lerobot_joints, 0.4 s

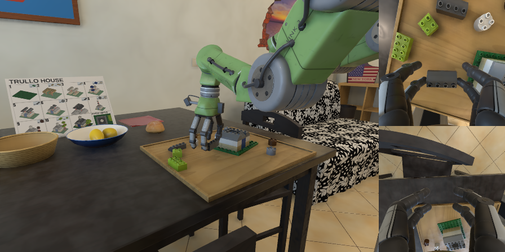R joints 19 -15 74 51 123 143 -75, 476 -338 152, 0 0 -100, -100 2 0, 45, tips 18 -31 147, 18 30 147, -18 30 147, -18 -30 146. L joints -16 -37 63 79 133 128 -98, 392 119 70, 5 2 -100, 38 -92 0, 79, tips 19 47 147, 18 -48 147, -18 -38 147, -18 38 146. Torso joints 702. Base. Camera -137 540 303, 80 -54 -26, -56 -83 -1
{"right_j1.pos": 19.4, "right_j2.pos": -14.7, "right_j3.pos": 74.2, "right_j4.pos": 50.9, "right_j5.pos": 123.4, "right_j6.pos": 143.2, "right_j7.pos": -74.7, "right_grip.pos": 36, "right_thumb_x.pos": 18.4, "right_thumb_y.pos": -30.5, "right_thumb_z.pos": 146.9, "right_index_x.pos": 18.4, "right_index_y.pos": 30.4, "right_index_z.pos": 146.6, "right_middle_x.pos": -18.4, "right_middle_y.pos": 30.4, "right_middle_z.pos": 146.8, "right_ring_x.pos": -18.4, "right_ring_y.pos": -30.3, "right_ring_z.pos": 146.3, "left_j1.pos": -15.5, "left_j2.pos": -37.4, "left_j3.pos": 63.2, "left_j4.pos": 78.9, "left_j5.pos": 132.6, "left_j6.pos": 127.7, "left_j7.pos": -97.9, "left_grip.pos": 63, "left_thumb_x.pos": 18.6, "left_thumb_y.pos": 47.4, "left_thumb_z.pos": 146.6, "left_index_x.pos": 18.4, "left_index_y.pos": -47.6, "left_index_z.pos": 146.6, "left_middle_x.pos": -18.4, "left_middle_y.pos": -38.0, "left_middle_z.pos": 147.0, "left_ring_x.pos": -18.4, "left_ring_y.pos": 38.3, "left_ring_z.pos": 146.2, "t1.pos": 701.6, "forward.pos": 0.0, "left.pos": 0.0, "turn_left.pos": 0.0}

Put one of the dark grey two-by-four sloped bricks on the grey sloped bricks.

{"right_j1.pos": 19.4, "right_j2.pos": -14.7, "right_j3.pos": 74.2, "right_j4.pos": 50.9, "right_j5.pos": 123.4, "right_j6.pos": 143.1, "right_j7.pos": -74.7, "right_grip.pos": 36, "right_thumb_x.pos": 18.4, "right_thumb_y.pos": -30.1, "right_thumb_z.pos": 146.9, "right_index_x.pos": 18.4, "right_index_y.pos": 30.1, "right_index_z.pos": 146.5, "right_middle_x.pos": -18.4, "right_middle_y.pos": 30.0, "right_middle_z.pos": 146.7, "right_ring_x.pos": -18.4, "right_ring_y.pos": -30.0, "right_ring_z.pos": 146.3, "left_j1.pos": -21.5, "left_j2.pos": -35.7, "left_j3.pos": 72.7, "left_j4.pos": 71.4, "left_j5.pos": 129.3, "left_j6.pos": 134.4, "left_j7.pos": -120.5, "left_grip.pos": 63, "left_thumb_x.pos": 18.6, "left_thumb_y.pos": 47.1, "left_thumb_z.pos": 146.6, "left_index_x.pos": 18.4, "left_index_y.pos": -48.0, "left_index_z.pos": 146.6, "left_middle_x.pos": -18.4, "left_middle_y.pos": -28.9, "left_middle_z.pos": 144.7, "left_ring_x.pos": -18.4, "left_ring_y.pos": 28.2, "left_ring_z.pos": 144.4, "t1.pos": 701.6, "forward.pos": -0.1, "left.pos": 0.0, "turn_left.pos": 0.0}
